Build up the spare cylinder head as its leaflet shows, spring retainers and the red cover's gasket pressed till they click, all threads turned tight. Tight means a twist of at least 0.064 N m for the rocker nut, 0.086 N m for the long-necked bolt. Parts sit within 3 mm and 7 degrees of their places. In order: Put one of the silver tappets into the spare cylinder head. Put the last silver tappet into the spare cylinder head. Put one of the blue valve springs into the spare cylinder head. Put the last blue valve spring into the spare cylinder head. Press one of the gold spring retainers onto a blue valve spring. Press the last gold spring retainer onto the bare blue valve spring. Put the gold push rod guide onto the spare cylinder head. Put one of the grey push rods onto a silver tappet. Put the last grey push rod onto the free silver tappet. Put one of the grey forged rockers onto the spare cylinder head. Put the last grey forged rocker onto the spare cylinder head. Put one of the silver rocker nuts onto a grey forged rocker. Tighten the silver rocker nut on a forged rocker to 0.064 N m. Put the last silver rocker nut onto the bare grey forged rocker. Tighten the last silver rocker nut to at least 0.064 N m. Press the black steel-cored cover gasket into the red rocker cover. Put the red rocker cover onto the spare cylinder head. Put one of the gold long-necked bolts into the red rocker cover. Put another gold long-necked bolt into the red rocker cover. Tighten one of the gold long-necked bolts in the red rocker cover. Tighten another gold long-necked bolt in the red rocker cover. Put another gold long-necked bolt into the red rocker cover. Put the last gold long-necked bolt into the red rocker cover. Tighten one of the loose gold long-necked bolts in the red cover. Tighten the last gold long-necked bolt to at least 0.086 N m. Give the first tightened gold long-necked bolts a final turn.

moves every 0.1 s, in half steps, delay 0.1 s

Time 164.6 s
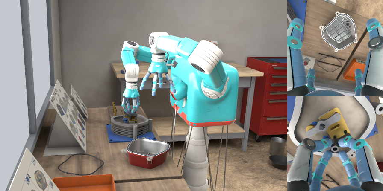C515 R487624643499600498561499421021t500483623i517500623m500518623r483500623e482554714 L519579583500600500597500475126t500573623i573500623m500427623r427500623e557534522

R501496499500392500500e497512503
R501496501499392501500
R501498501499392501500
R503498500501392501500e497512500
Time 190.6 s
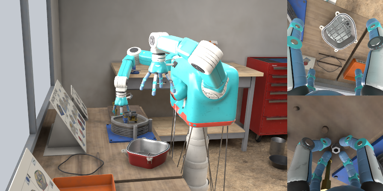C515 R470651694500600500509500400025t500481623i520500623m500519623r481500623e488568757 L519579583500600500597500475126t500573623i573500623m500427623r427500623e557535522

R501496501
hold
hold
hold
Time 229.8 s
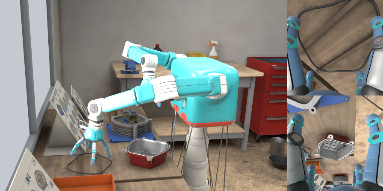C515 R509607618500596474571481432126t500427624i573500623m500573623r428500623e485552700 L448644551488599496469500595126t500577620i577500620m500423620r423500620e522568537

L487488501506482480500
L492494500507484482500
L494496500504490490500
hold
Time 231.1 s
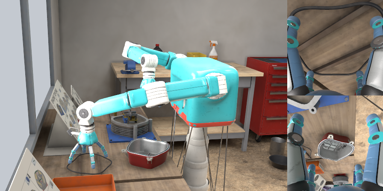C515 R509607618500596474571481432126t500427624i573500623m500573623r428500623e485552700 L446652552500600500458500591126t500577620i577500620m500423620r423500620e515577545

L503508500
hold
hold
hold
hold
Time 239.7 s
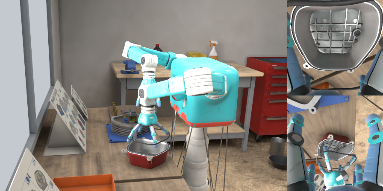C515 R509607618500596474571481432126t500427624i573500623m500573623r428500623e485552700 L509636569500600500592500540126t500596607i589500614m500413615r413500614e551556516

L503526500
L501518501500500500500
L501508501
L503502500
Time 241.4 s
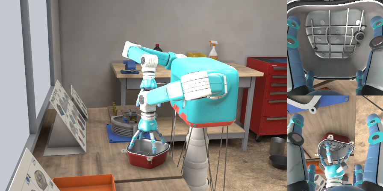C515 R509607618500596474571481432126t500427624i573500623m500573623r428500623e485552700 L509640569500600500592500539126t500577620i577500621m500423621r423500621e549559516

L500492500500472500500
L500492500500466500500t500506497i506500496r494500496
L503492500500466500500
L500492500500466500500
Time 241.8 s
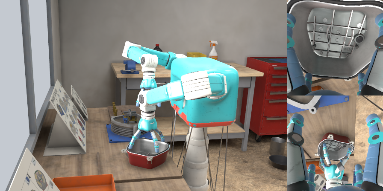C515 R509607618500596474571481432126t500427624i573500623m500573623r428500623e485552700 L508639569500600500582500557126t500584616i584500616m500416616r417500616e550559516

L497494500500468500500e497494503
L497498500500470500500
L497502500500474500500
L500506500500484500500
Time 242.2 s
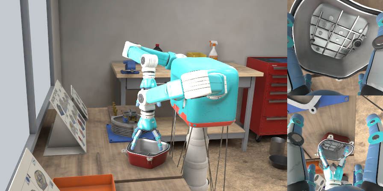C515 R509607618500596474571481432126t500427624i573500623m500573623r428500623e485552700 L508639569500600500566500575126t500585616i584500616m500416616r416500616e549558516

L500508500
L503510500
L503510500
L503514500
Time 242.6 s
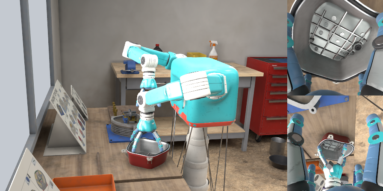C515 R509607618500596474571481432126t500427624i573500623m500573623r428500623e485552700 L508641569500600500563500578126t500585616i585500615m500415615r416500616e549559516

L503518500t500499500i499500501m500501501
L503524500499500499500
L503528500r502500502
L504526499i496500502m500504502r502500501
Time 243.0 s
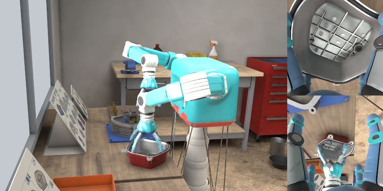C515 R509607619500596473571481432126t500427624i573500623m500573623r428500623e485552700 L507642569500600500563500578126t500587614i588500614m500412614r413500614e548560517

Lt500491505i488500506m500512506r510500505
Lm500512507
L507518496i488500507
L507506496t500491506
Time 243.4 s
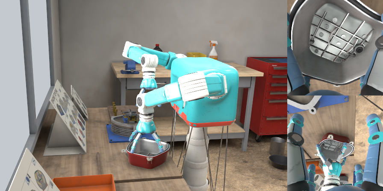C515 R509607619500596473571481432126t500427624i573500623m500573623r428500623e485552700 L507643570500600500562500578126t500589613i588500613m500411613r412500613e547560517

L507492496r509500506
L506482497
L507476499t500494503i490500505m500509505r504500503
L504480499t500495502i491500504m500509504r506500503
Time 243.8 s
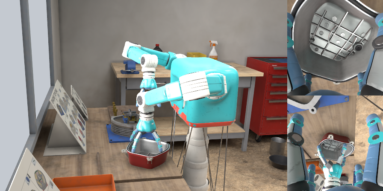C515 R509607618500596474571481432126t500427624i573500623m500573623r428500623e485552700 L508640569501600500562500578126t500581618i580500618m500420618r420500618e549559516

Lt500504498i505500497m500495497r495500498
Lr494500497
L501498501
R501496504499498501500t500496498i504500498m500504498r496500498 L501494501t500495503i499500502m500502502r504500503
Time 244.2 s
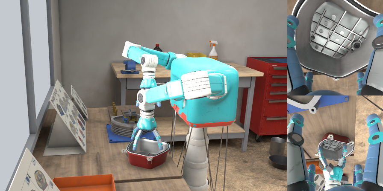C515 R509607618500596474571481432126t500427624i573500623m500573623r428500623e485552700 L508638569500600500563500578126t500583617i582500617m500418617r418500617e550558516

R497486517493490504500t500488492i512500492m500512492r487500492 L503482503t500485506i491500506m500510506r512500506
R491474531486482508500t500484489i516500489m500516489r483500489 L503470506500498500500t500486506i489500506m500511506r512500506
R488468539483476511500 L504474507501484501500i487500504m500511504r512500503
R487468541481474512500t500494495 L504486507501470501500i488500502m500510502r511500501e503492500
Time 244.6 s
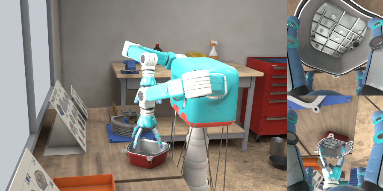C515 R508603623498594467578480440126t500414615i585500616m500585616r415500616e483552710 L508634570500600500561500579126t500571622i574500622m500426622r427500622e551556516

R487468538481474510500 L504494507503464500500t500498501i488500501m500513501r513500501e499490504
R485466539481474510500 L506496509503462500500t500497500i488500500m500513500r512500500e500498500
R487466541480474511500 L506496509503462503500t500495500i488500500m500512500r512500500e504498499
R488466539480474511500 L506496509503464503500t500490500i488500500m500512500r512500500e501496501
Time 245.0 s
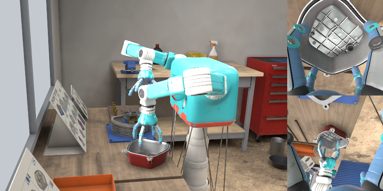C515 R504596631498588453589480460126t500410612i589500612m500589612r410500612e482553727 L509633571499600502537498593113t500567624i559500623m500441623r443500623e551555516

R487468541483474511500 L507496510501464501500t500490500i488500500m500512500r512500500e499500501
R485468539483474511500 L505496511501462501500t500490500i488500500m500512500r512500500
R487468541480474511500 L504498510503464503500t500491499i488500500m500512500r512500500
R487468541480474511500 L506498509503464503500t500491500i488500500m500512500r512500500
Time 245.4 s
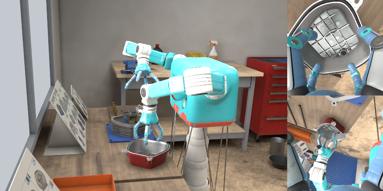C515 R501590640501581441597485481126t500410612i589500612m500590612r410500612e484557743 L510633574497600503509497600087t500554624i545500623m500455623r457500623e551555516

R485466539481474510500 L507496510503462503500t500491500i488500500m500512500r512500500
R485466539481474510500 L505496511503464503500t500490500i488500500m500512500r512500500
R485468539480474511500 L505496511503464503500t500490500i489500500m500512500r507500500
R487468538481474512500 L505496511500464503500t500488500i495500500m500505500r505500500
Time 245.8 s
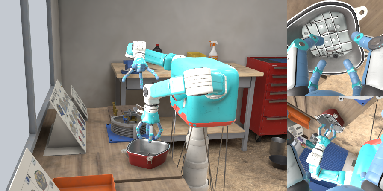C515 R498582649508572431600492502126t500410612i589500612m500590612r410500612e489563757 L510633576494600504482495598061t500542623i531500623m500469623r470500623e551555516

R487470535483474511500e520522544 L506496509500464503500t500488500i495500500m500505500r504500500
R488474531486478508500 L506498509501462504500t500487500
R495482518491488506500 L507498510501462504500t500493498i486500496m500514496r513500496
R500494506 L507496510500464503500t500497500i499500500m500501500r501500500
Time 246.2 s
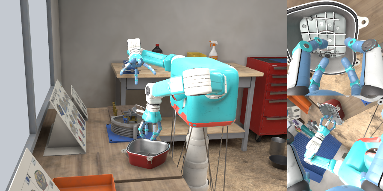C515 R495577656515564425598501520126t500410612i589500612m500590612r410500612e492567764 L511633578490599503455493589040t500527623i525500623m500475623r475500623e550556517

L507496510500464503500t500498500e490496504
L504498510500462503500e487494507
L505498511500462503500
L505496511500464503500
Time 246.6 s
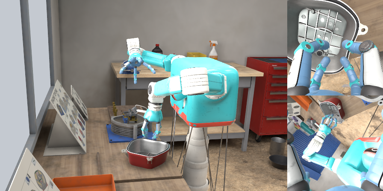C515 R495577656515564425598501520126t500410612i589500612m500590612r410500612e492567764 L512633580488599500432492573036t500525623i524500623m500476623r476500623e547555518

R503496500 L504496510500464503500
L505496511499464504500
L507496510499464504500
L507496510500462503500
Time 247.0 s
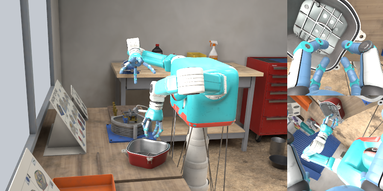C515 R495576656515564425598501520126t500410612i589500612m500590612r410500612e492567764 L513632582486599496415490552036t500525623i524500623m500475623r476500623e543556520

L506498509500462503500
L505498511499464504500
L505496511497464503500e473496521
L505496511497462503500
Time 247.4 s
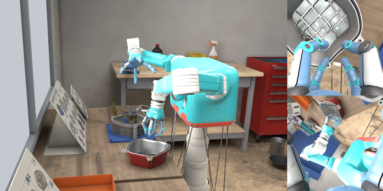C515 R495576656515564425598501520126t500410612i589500612m500590612r410500612e492567764 L514632584485599492404488526036t500525623i524500623m500475623r476500623e539556523

L504496510497462503500
L504496510497464503500
L504496510497464503500
L505498511497462503500
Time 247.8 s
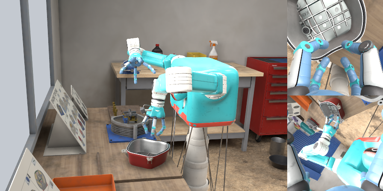C515 R495577656515564425598501520126t500410612i589500612m500590612r410500612e492567764 L515632586487598485401486498036t500525623i524500623m500475623r476500623e533556527

L505498511497462503500
L505496511497464503500
L504496510499464501500e481494521
L504496510499466501500e483496520
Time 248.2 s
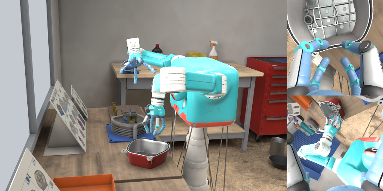C515 R495577656515564425598501520126t500410612i589500612m500590612r410500612e492567764 L516632589490598480406484471036t500525623i524500623m500475623r476500623e529556531

L504496507499480501500
hold
L501498499500498500500
hold
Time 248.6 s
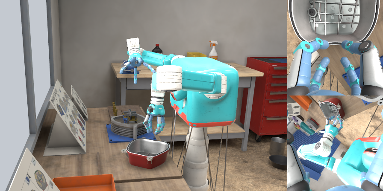C515 R495577656515564425598501520126t500410612i589500612m500590612r410500612e492567764 L516632590492597479410484459036t500525623i524500623m500475623r476500623e527557533

L503502500
L501516499
L500530497
L500538494
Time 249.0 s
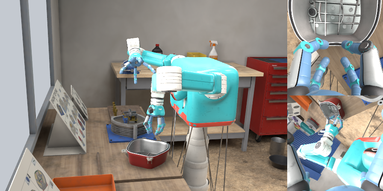C515 R495577656515564425598501520126t500410612i589500612m500590612r410500612e492567764 L516634589492597478411484458036t500525623i524500623m500475623r476500623e526559533

L499540493
L499540490
L497538491
L499534493
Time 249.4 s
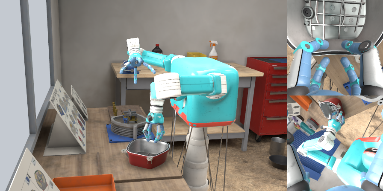C515 R495577656515564425598501520126t500410612i589500612m500590612r410500612e492567764 L516644588492597478411484458036t500525623i524500623m500475623r476500623e526566532

L500528494
L501516496
hold
hold
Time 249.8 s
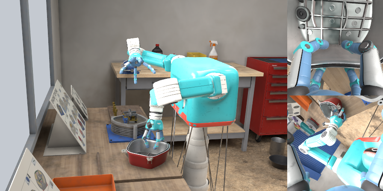C515 R495577656515564425598501520126t500410612i589500612m500590612r410500612e492567764 L515649586492597478411484458036t500525623i524500623m500475623r476500623e526569531

hold
Lt500495500i495500500m500505500r505500500
hold
Lt500495500i494500500m500505500r505500500
Lt500495500i494500500m500505500r506500500
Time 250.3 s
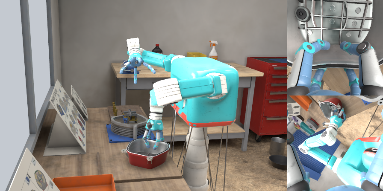C515 R495577656515564425598501520126t500410612i589500612m500590612r410500612e492567764 L515649586492597478411484458027t500520623i520500623m500480623r480500623e526569531

Lt500495500i494500500m500505500r505500500
Lt500495500i494500500m500505500r506500500
Lt500495500i494500500m500506500r506500500
Lt500495500i494500500m500506500r506500500
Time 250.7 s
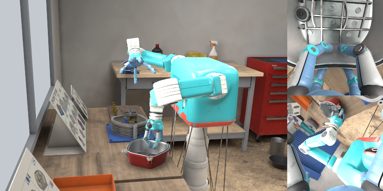C515 R495577656515564425598501520126t500410612i589500612m500590612r410500612e492567764 L515649586492597478411484458015t500514623i514500624m500485623r486500624e526569531

Lt500495500i494500500m500506500r506500500
Lt500495500i494500499m500506499r502500499
Lt500499500i497500499m500503499r503500499
L500498500t500488492i480500487m500519488r520500487
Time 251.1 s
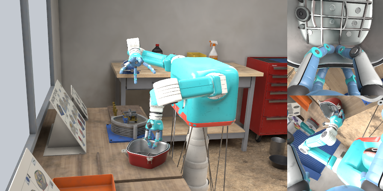C515 R495577656515564425598501520126t500410612i589500612m500590612r410500612e492567764 L515649586492597478411484458008t500510624i510500624m500489624r488500624e526569531

Lt500477482i467500471m500533472r534500472
Lt500472475i460500458m500539460r540500459
L501488501504500499500i461500460m500538461r539500461e506484494
L501470504514500495500t500474477
L500456506523500492500
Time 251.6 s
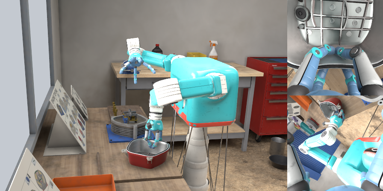C515 R495576656515564425598501520126t500410612i589500612m500590612r410500612e492567764 L515648587494598482410487458004t500507622i508500623m500491623r491500623e528566529

L500444506528500489500t500474478
L498440507531498489500
L496444510531498489500
L494448511533500488500
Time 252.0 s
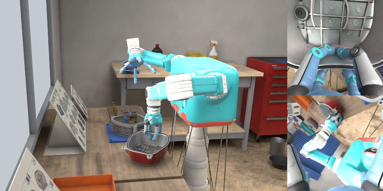C515 R495577656515564425598501520126t500410612i589500612m500590612r410500612e492567764 L515637589502600505410504456003t500507622i508500623m500491623r491500623e540561521

L493450510534500489500
L491454511533496491500
L487458513531492489500
L484460512530490491500
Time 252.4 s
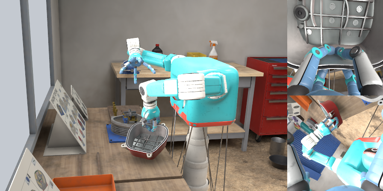C515 R495577656515564425598501520126t500410612i589500612m500590612r410500612e492567764 L513627592510594531412523458003t500507622i508500623m500491623r491500623e548560517

L484460512531490492500
L486456511531490492500
L486454511531490492500
L483450511533490493500
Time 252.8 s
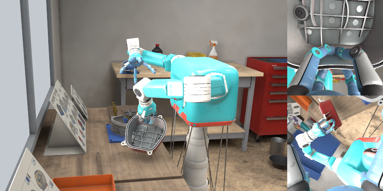C515 R495577656515564425598501520126t500410612i589500612m500590612r410500612e492567764 L509618595513583555418540460003t500507622i508500623m500491623r491500623e552562514

L481446510534490495500
L483444508534490495500
L486442508533490493500
L486442508533490493500
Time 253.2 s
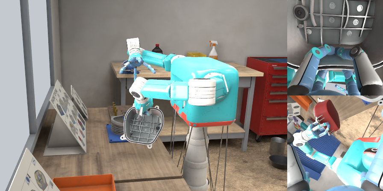C515 R495577656515564425598501520126t500410612i589500612m500590612r410500612e492567764 L505607598512565575423554466003t500507621i508500623m500491623r491500623e556564512

L486446508534490495500
L486448505535490496500
L487448504534490498500
L487450504534490498500e510510496
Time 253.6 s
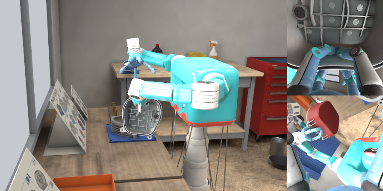C515 R495577656515564425598501520126t500410612i589500612m500590612r410500612e492567764 L502595599508542590427564476003t500507621i508500623m500491623r491500622e558567511

L489452503534490498500
R500496492 L490454501535490499500
R498492472 L492458500535490499500
R496490459 L493462498534492501500
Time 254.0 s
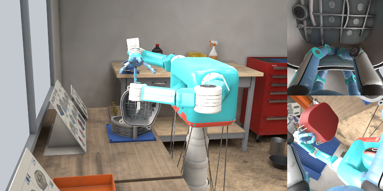C515 R495576655515564425598501520126t500410612i589500612m500590612r410500612e491567761 L498585600501517599429570489003t500507621i508500623m500491622r491500622e560571510

R497488453 L493464498535492502500
R497488453 L494468497535490502500
R497490453 L499472496535490502500
R497490453e484490457 L500476494535490502500
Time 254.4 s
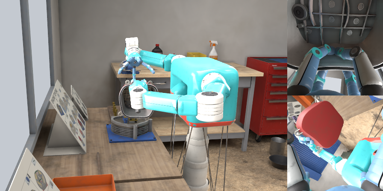C515 R493574644515564425598501520126t500410612i589500612m500590612r410500612e486565751 L496578599494491599429570502003t500507621i508500623m500491622r491500622e562578509

R495488455e487486457 L499478493535490502500
R495488455e488486456 L502482490535490505500
R495488452 L504490490535490505500t500475479i462500460r537500463
R495488455 L506496489537492506500
